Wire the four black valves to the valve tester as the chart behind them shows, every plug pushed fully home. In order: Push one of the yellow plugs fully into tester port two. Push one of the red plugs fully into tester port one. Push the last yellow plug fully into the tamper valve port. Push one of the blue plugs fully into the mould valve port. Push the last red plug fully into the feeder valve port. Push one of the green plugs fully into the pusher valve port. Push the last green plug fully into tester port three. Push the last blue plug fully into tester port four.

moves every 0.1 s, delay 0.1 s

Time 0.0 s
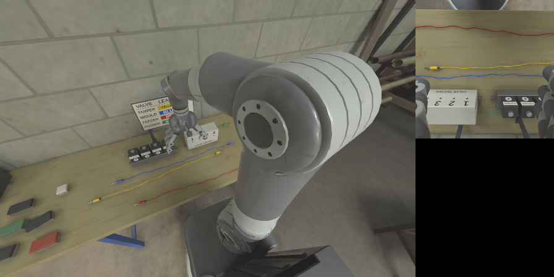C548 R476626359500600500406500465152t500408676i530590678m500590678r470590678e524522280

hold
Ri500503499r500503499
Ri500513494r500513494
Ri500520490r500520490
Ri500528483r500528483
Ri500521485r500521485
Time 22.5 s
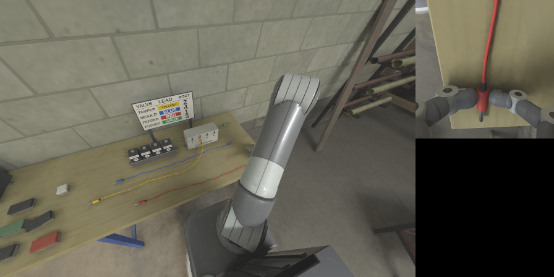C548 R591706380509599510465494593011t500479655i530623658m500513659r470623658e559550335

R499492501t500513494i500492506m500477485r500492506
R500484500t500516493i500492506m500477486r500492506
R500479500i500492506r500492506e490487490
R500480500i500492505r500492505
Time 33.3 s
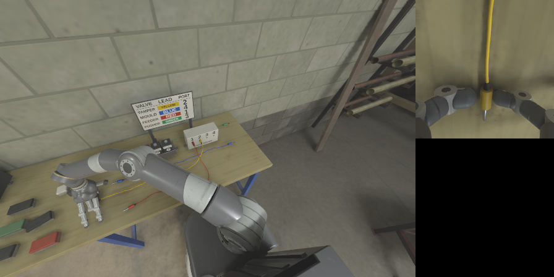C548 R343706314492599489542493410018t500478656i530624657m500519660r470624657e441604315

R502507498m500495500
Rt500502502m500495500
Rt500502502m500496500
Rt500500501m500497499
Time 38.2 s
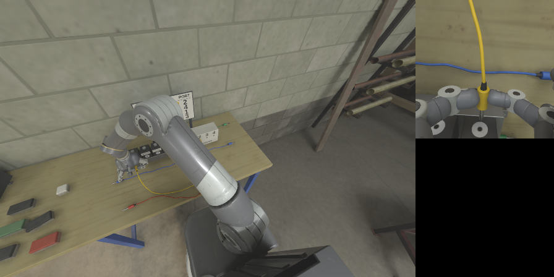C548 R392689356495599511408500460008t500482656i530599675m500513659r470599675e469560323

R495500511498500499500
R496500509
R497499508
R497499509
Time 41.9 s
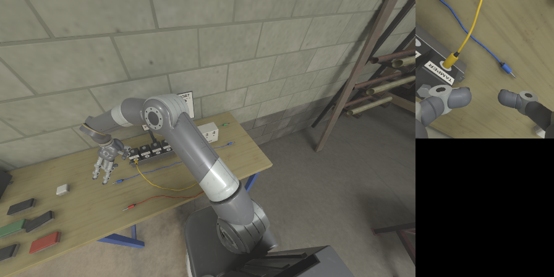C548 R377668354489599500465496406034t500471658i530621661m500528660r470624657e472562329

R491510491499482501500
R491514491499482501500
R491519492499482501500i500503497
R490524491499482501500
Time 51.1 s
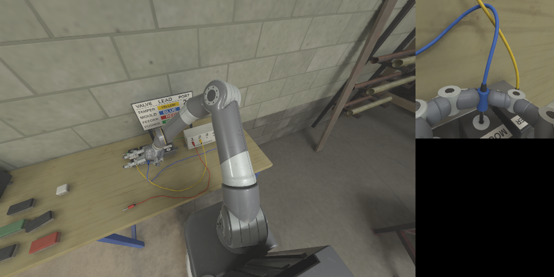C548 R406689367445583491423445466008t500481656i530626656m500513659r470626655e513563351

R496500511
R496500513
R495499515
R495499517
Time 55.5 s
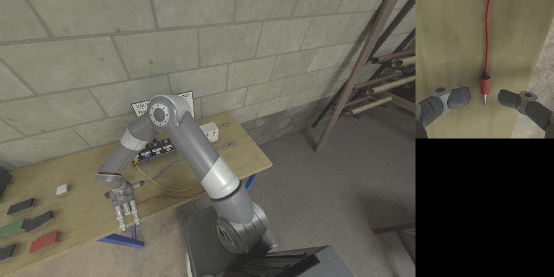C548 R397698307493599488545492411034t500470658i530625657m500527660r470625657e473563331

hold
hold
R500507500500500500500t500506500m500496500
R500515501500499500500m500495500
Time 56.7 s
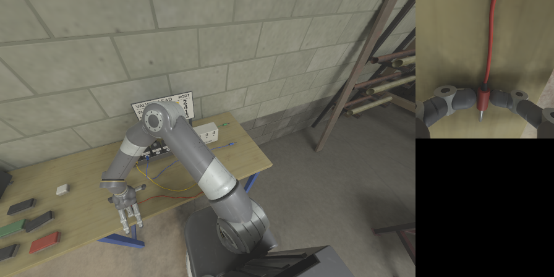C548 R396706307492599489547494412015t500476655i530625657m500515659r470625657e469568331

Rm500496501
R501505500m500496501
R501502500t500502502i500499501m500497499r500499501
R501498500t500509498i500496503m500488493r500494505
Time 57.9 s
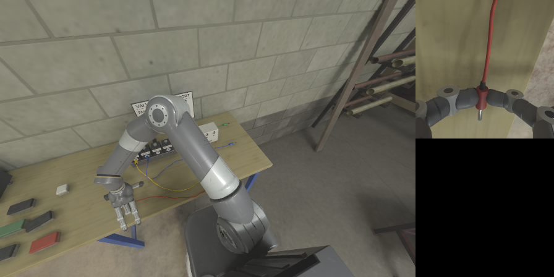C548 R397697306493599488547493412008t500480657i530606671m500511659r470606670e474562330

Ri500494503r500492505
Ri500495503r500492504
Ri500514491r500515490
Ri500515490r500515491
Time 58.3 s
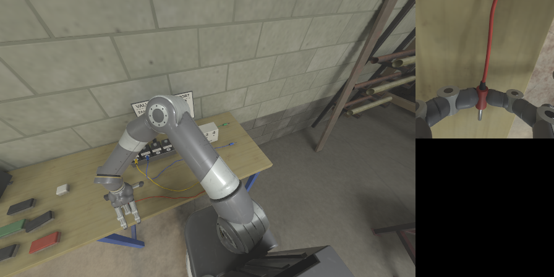C548 R397697306493599488547493412008t500480657i530605672m500511660r470601673e473562331

Ri500514490r500515490
Ri500510492r500514489
Ri500511491r500512490
Rr500508493
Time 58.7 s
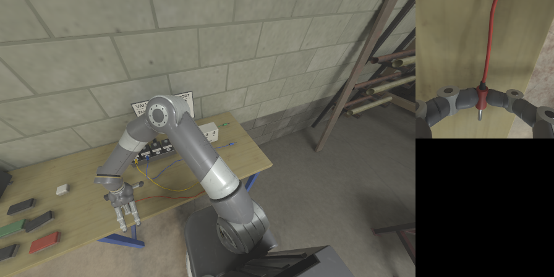C548 R397697306493599488547493412008t500480657i530622659m500511660r470621659e473562331

Rr500504497
hold
hold
hold
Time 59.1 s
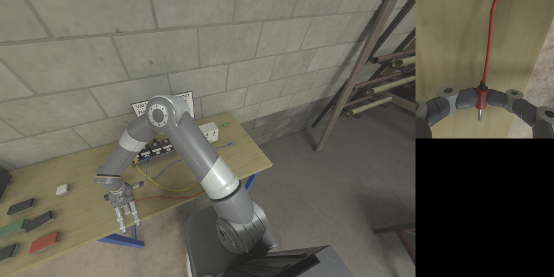C548 R397697306493599488547493412008t500480657i530625656m500511660r470626656e473562331

R502495504499502500500
R504490508498506499500
R508482515497511499500
R510477520496514499500
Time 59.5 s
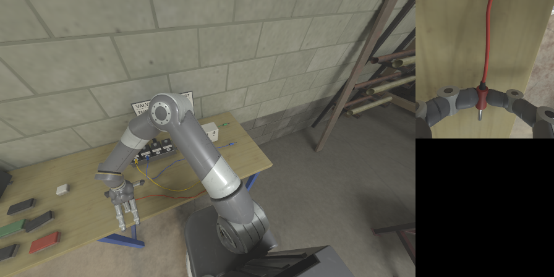C548 R399693310492599486538490408008t500480657i530625656m500511660r470625656e478560332

R511475523495516499500
R512476523494517498500
R511478523494517499500
R511482522494517499500
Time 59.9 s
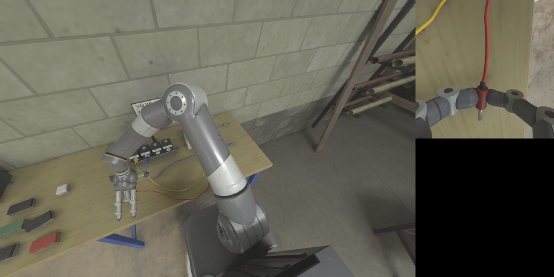C548 R403682320490598481514482403008t500480657i530625656m500511660r470625656e489555335

R511485522495517500500
R511488522495517500500
R511491521494517501500
R510493521494517501500e518495504
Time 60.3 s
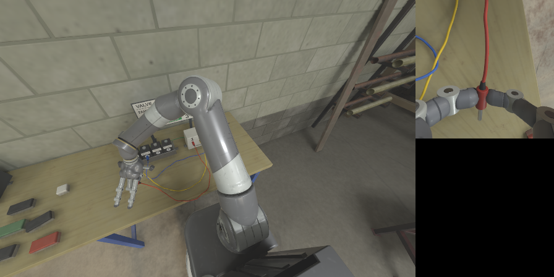C548 R408677329483596476488474404008t500480657i530625656m500511660r470625656e499552338

R510496521495517501500e517496503
R510498519495517502500e518498505
R511500519495517502500
R511501520495517502500
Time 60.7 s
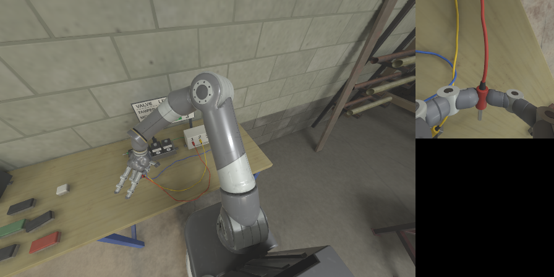C548 R412676338474593474464466413008t500480657i530625656m500511660r470625656e506551339

R511502520495517503500
R511503520496517503500
R512504520496517503500
R511505521496517504500
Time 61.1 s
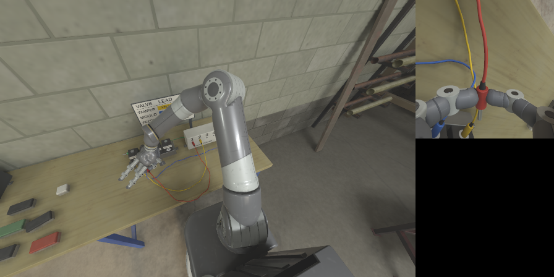C548 R417677347464590476445459428008t500480657i530625656m500511660r470625656e514551342

R511508521497517504500
R512509522497518504500
R512510522497518504500
R512511523497517505500
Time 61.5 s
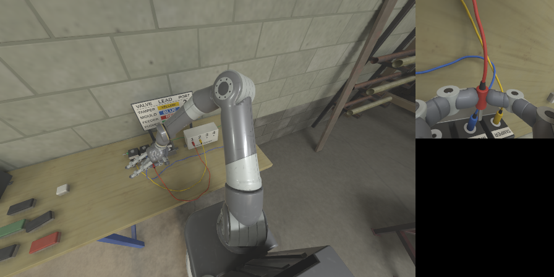C548 R421680357453586483430451447008t500480657i530625656m500511660r470625656e522553345

R510514526498516505500
R508516527498514504500
R502514523499509503500
R497511516
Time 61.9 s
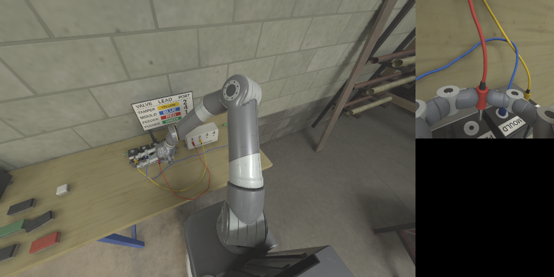C548 R424687368445583490424445464008t500480657i530625656m500511660r470625656e528560350

R497506508
hold
hold
hold
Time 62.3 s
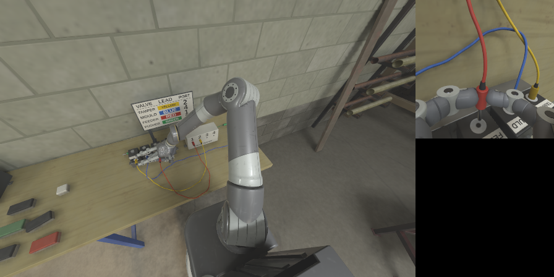C548 R423688370445583490424445464008t500480657i530625656m500511660r470625656e527562352

R498501505500501499500
R496501509500502499500
R496500509
R497500508
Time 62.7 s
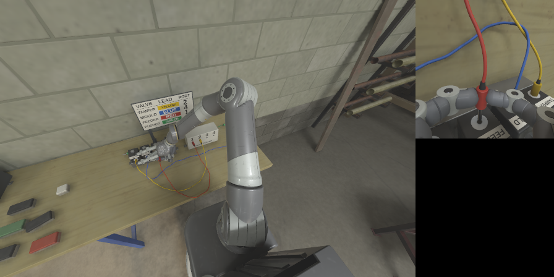C548 R422689373445583491423446465008t500480657i530625656m500511660r470625656e526562352

R496500510
R495500512
R495500513
R495499515
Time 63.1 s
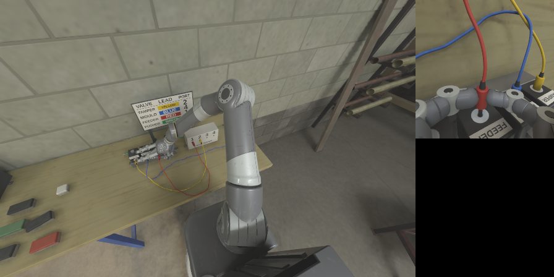C548 R420689377445583491423446465008t500480657i530625656m500511660r470625656e524564354

R495500516
R495499516
R495499516
hold
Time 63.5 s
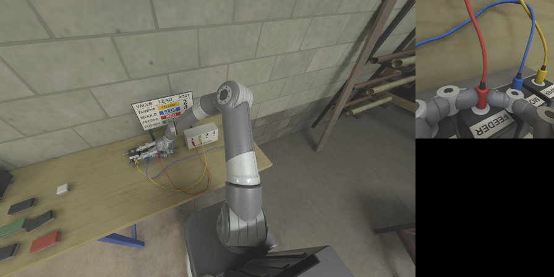C548 R419689381445583491423446465008t500480657i530625656m500511660r470625656e523566355

hold
hold
R499500504t500512494m500480488r500501499
R500500501t500504498m500493497r500501500
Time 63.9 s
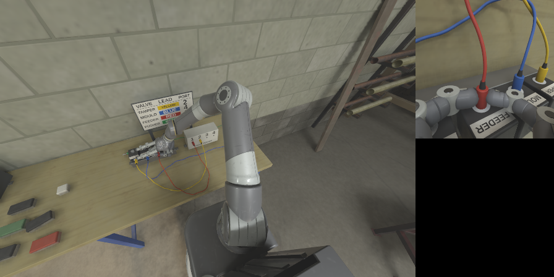C548 R419688381445583491423446465008t500480657i530625656m500511660r470625656e523565355

R501500501t500499500i500501500m500500501
Rt500498500i500501500m500501500r500499501
R500500501t500497499m500502499
R500499501t500496500i500502498m500503499
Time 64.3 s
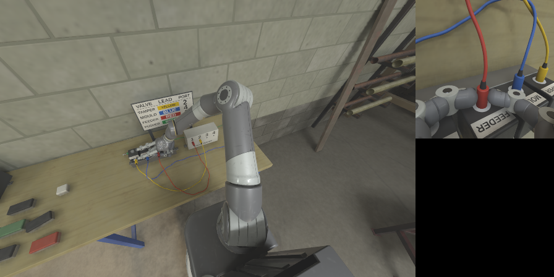C548 R419688381445583492423446465013t500478657i530625657m500514660r470624657e523565354

R504494499t500488501m500515499
R509487498t500492502m500515500
R512477497t500496501m500510500
R511470498
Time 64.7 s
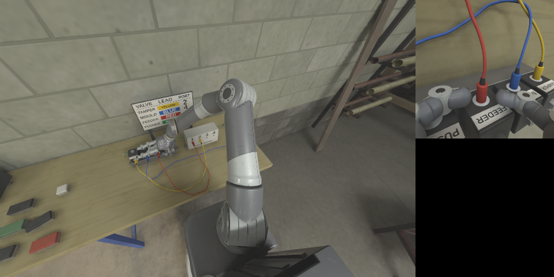C548 R422683380445583492423446465035t500470658i530625656m500527660r470624658e527561351

R506460499i500499500
R502454499
R500461499
R499475500i500501500
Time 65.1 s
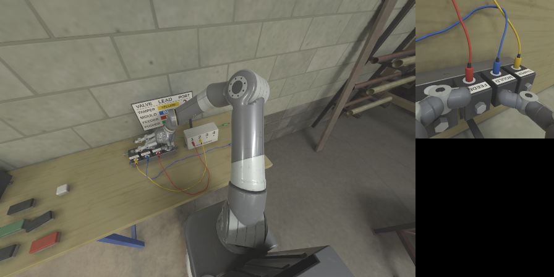C548 R424665380445583492423446465034t500470658i530624657m500528660r470624658e531551343

R499489501i500500501
Ri500500501
hold
hold
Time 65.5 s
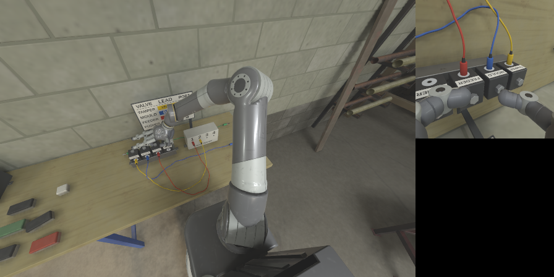C548 R424662380445583492423446465034t500470658i530624657m500528660r470624658e531550341

R500500500
B500500501
B504500508
B510500520
Ri500502498 B518501535
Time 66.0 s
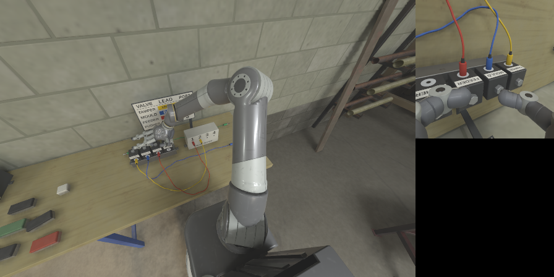C548 R424662380445583492423446465034t500470658i530623658m500528660r470624658e530550343

R498501500 B524501548
B529501558
R499500499 B533502566
B535502572
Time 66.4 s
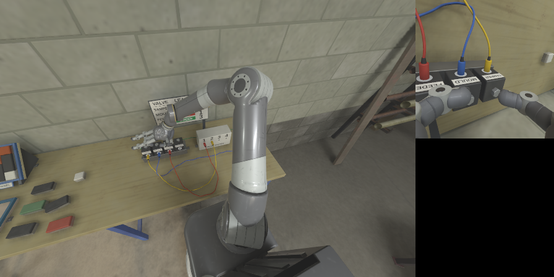C548 R424662379445583491423446465034t500470658i530623659m500528660r470624658e528550343

B536502572
B535502570
B533502566
B529502558
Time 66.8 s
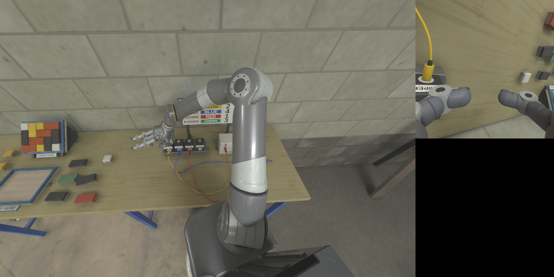C548 R424662379445583491423446465034t500470658i530623659m500528660r470624658e528550343

B524501547
R501499500 B517501534
B510501521
R502499500
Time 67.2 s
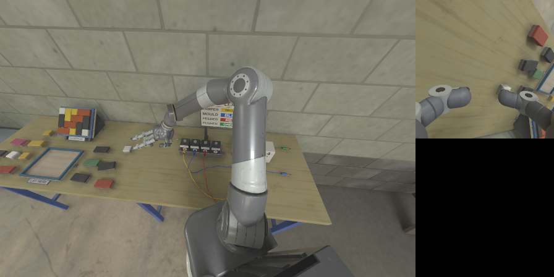C548 R424662379446583491423446465034t500470658i530623659m500528660r470624658e530549341

hold
hold
R500500500
hold
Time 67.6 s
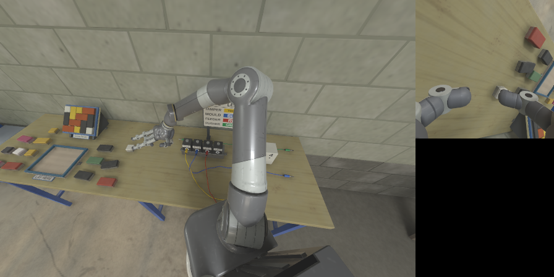C548 R424662380445583491423446465034t500470658i530623659m500528660r470624658e531550341

hold
R505502506501498498500 B500500500
R510505514502495496500
R516509526503491494500
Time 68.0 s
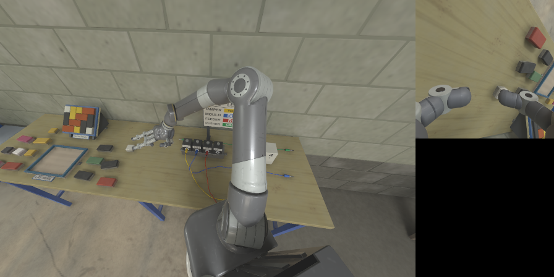C548 R425663382447584491423448463034t500470658i530623659m500528660r470624658e530550342

R522513535504489492500
R525514539505487490500
R525514538506486489500
R524513537507486490500
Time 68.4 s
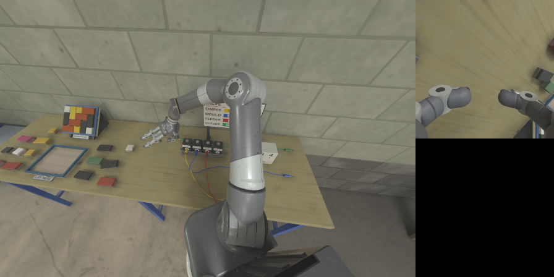C548 R435668396460591489426460446034t500470658i530623659m500528660r470624658e527557348

R524513536507486490500
R525514537508486490500
R524514538509487491500
R524514537509487492500
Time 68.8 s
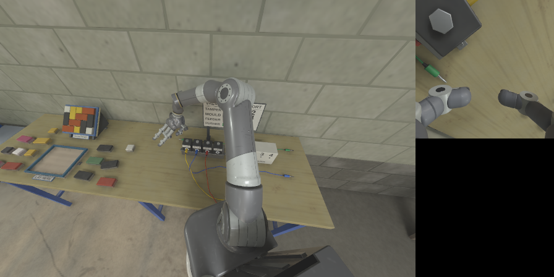C548 R446675413476597492435477427034t500470658i530623659m500528660r470624658e522564353

R524513535508488493500
R519510527506491495500
R512507518505494496500
R506503508
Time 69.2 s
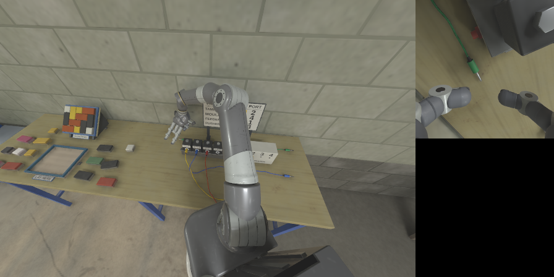C548 R456680426485599498447490416034t500470658i530623659m500528660r470624658e521570356

R501501502
R500500500
hold
hold
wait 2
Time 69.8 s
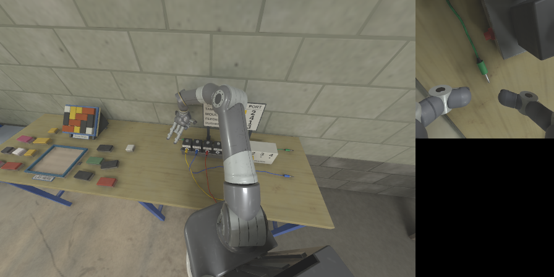C548 R457680428486599500447493415034t500470658i530623659m500528660r470624658e520570357

hold
R500500499
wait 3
R499508500
R499518500
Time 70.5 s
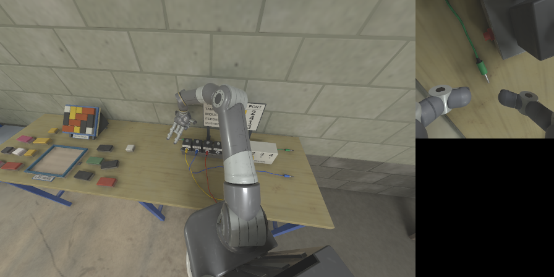C548 R457681428486599500447493415034t500470658i530623659m500528660r470624658e520570357

R498531501
R498538501
R498534500500499500500
R499523500
